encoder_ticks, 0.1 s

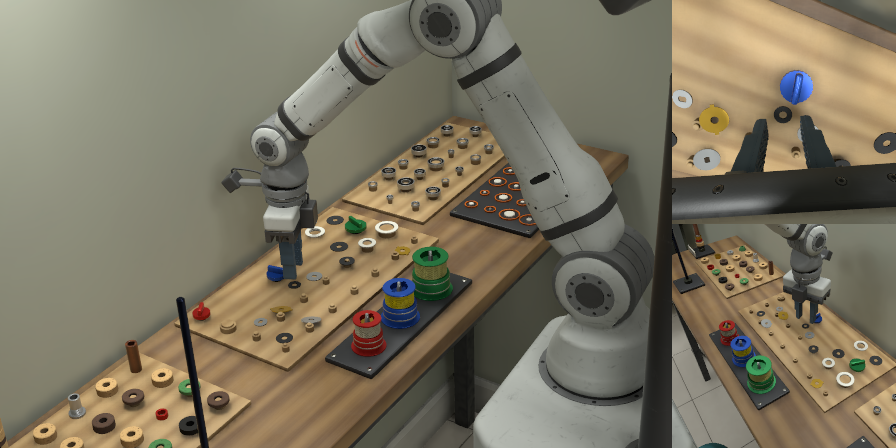R joints -3 26 108 0 46 -18, 562 24 47, 0 0 -100, 36 -93 0, 31. Torso joints 370. Camera -362 1234 994, 49 -71 -50, -84 -53 -7
2017,2348,3276,2049,2568,1841,31,370

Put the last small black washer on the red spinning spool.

2017,2350,3277,2049,2564,1843,31,370
